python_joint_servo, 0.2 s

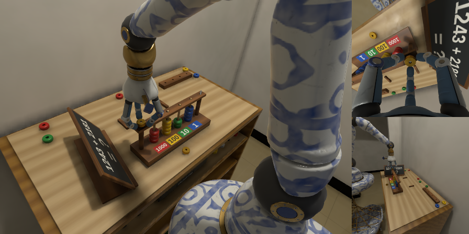R joints -22 13 -21 117 5 51 -36, 441 15 156, 0 -1 -100, 83 55 0, 31, tips 0 -24 146, 20 12 146, -20 12 146. Torso joints 499. Base. Camera 75 305 570, 49 -59 -64, -71 -70 10
arm.servo_j([-0.375, 0.220, -0.366, 2.038, 0.085, 0.897, -0.620])
arm.gripper.move(0.031)
arm.move_thumb(0.000, -0.024, 0.146)
arm.move_index(0.020, 0.012, 0.146)
arm.move_middle(-0.020, 0.012, 0.146)
torso.move(0.499)
base.move(0.000, 0.000, 0.000)

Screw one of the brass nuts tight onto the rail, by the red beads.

arm.servo_j([-0.346, 0.217, -0.337, 2.035, 0.081, 0.902, -1.111])
